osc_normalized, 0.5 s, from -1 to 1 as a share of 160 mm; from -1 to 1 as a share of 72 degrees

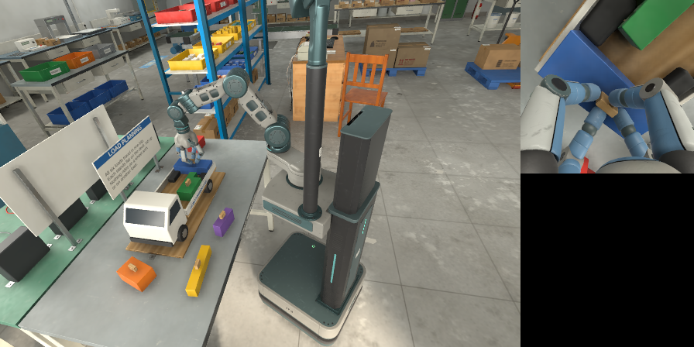R 575 189 139, 0 0 -100, 90 44 0, 30, tips 0 -25 156, 16 0 153, 0 24 157, -15 0 153. Base. Camera -389 789 848, 53 -59 -61, -79 -61 -8

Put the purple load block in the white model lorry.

[0.000, 0.001, 0.068, 0.000, 0.000, 0.000, 0.52, 0.000, -0.011, 0.006, 0.066, 0.000, 0.028, 0.000, 0.022, 0.007, -0.067, 0.000, 0.028, 0.000, 0.000, 0.000]
